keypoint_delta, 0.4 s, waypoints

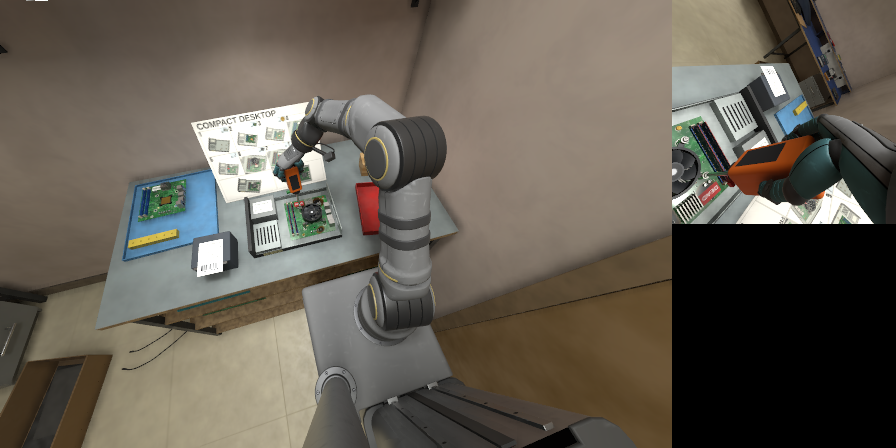R -137 522 478, -7 98 20, -90 3 -44, 37, tips 13 14 105, 18 63 105, 3 63 106. Base. Camera 744, 0 86 50, 100 0 0

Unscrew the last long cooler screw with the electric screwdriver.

R500505499486500494514499508t503527493i499483496m500490497 B500500500
